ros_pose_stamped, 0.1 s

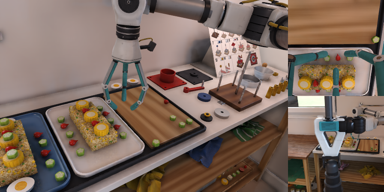R 548 -184 96, 0 1 -100, -80 60 0, 45, tips 0 -28 199, 25 14 200, -25 14 200. Camera 112 162 458, 61 -60 -51, -66 -75 9
pose: {position: {x: 0.5481, y: -0.1836, z: 0.0964}, orientation: {x: -0.445, y: 0.895, z: 0.003, w: 0.003}}
gripper: {position: 0.0446}
thumb: {thumb_x: 0.0000, thumb_y: -0.0285, thumb_z: 0.1992}
index: {index_x: 0.0250, index_y: 0.0144, index_z: 0.1998}
middle: {middle_x: -0.0250, middle_y: 0.0142, middle_z: 0.1996}

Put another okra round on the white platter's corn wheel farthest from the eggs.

pose: {position: {x: 0.5122, y: -0.2571, z: 0.0861}, orientation: {x: -0.442, y: 0.897, z: 0.001, w: -0.001}}
thumb: {thumb_x: 0.0000, thumb_y: -0.0286, thumb_z: 0.1992}
index: {index_x: 0.0244, index_y: 0.0145, index_z: 0.1998}
middle: {middle_x: -0.0251, middle_y: 0.0144, middle_z: 0.1996}
